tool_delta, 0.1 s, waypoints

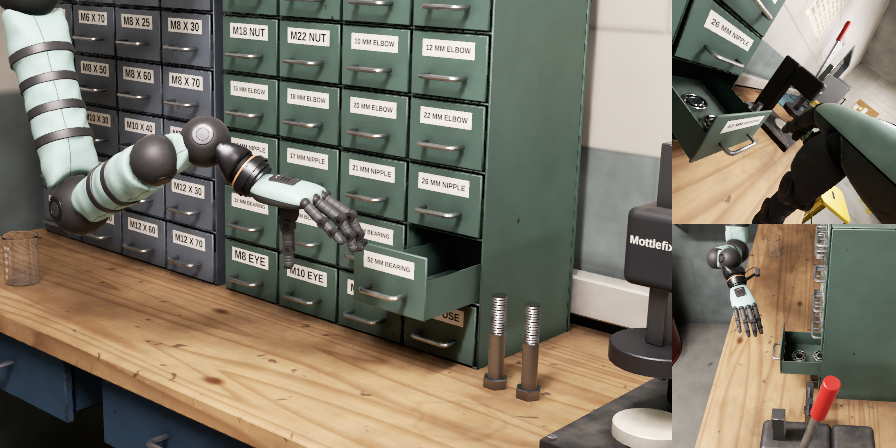R -13 432 1584, 34 93 -10, 88 -36 -31, 96, tips 15 -12 123, 26 105 124, 5 106 125, -16 106 122, -40 102 103. Camera 648, 0 24 97, 100 -1 0

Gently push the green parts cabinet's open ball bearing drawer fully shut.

R515493542493530484500i500500500r500500500
